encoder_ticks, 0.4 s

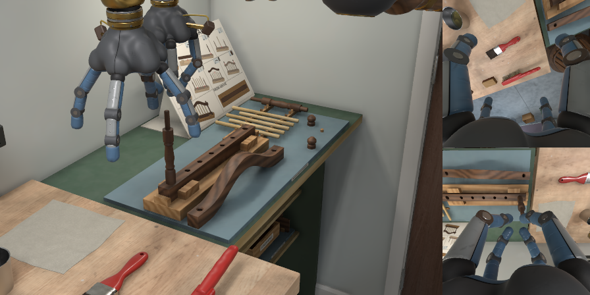R joints -60 94 91 69 86 90 146, 762 103 322, 0 0 -100, 91 42 0, 27, tips 0 -23 179, 23 0 179, 0 24 178, -23 0 179. L joints 54 102 -95 88 -78 85 -57, 746 382 350, 0 0 -100, 0 -100 0, 195, tips 0 110 179, 110 0 179, 0 -110 179, -110 0 179. Torso joints 455. Base. Camera 399 1294 777, 18 -88 -44, -98 -20 -1
1369,3120,3089,2832,3024,3072,3710,27,0,-23,179,23,0,179,0,24,178,-23,0,179,2660,3208,966,3050,1161,3019,1403,195,0,110,179,110,0,179,0,-110,179,-110,0,179,455,0,0,2048

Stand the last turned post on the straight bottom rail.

1395,3130,3098,2922,3014,3094,3596,27,0,-23,179,23,0,179,0,24,177,-23,0,179,2660,3208,966,3050,1160,3019,1402,195,0,110,179,110,0,179,0,-110,179,-110,0,179,455,0,0,2048
